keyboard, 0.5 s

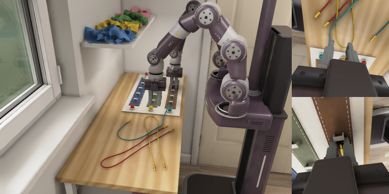R 174 688 1486, -1 100 0, 99 1 -17, 16. L 44 583 1082, 0 100 -1, -99 0 16, 30. Base. Camera 713, 0 46 89, 100 0 0

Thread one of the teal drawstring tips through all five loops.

R> a5 s27 x3
